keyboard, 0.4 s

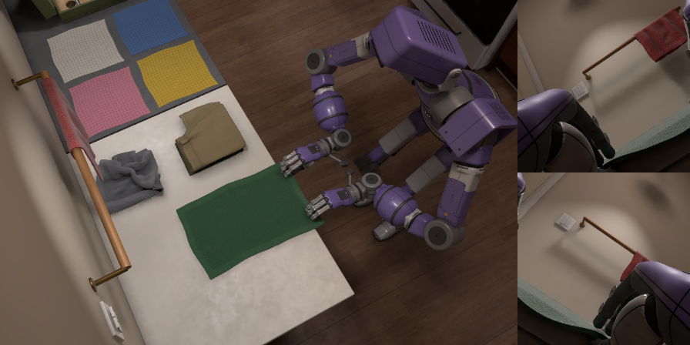R 95 1605 775, -72 55 -41, -49 -83 -26, 12, tips 15 33 124, 21 60 125, 4 60 125, -12 60 121. L 167 1605 636, -76 55 -35, 49 83 26, 11, tips 15 -31 124, 21 -57 126, 4 -56 125, -13 -56 122. Base. Camera 2415, 0 90 44, 100 0 0

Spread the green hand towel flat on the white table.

R> d2 w1 x12 thumb 0 6 0 index 0 -6 0 middle 0 -6 0 ring 0 -6 0 L> d1 w1 x11 thumb 1 -7 0 index 0 7 -1 middle 0 7 0 ring 0 7 0
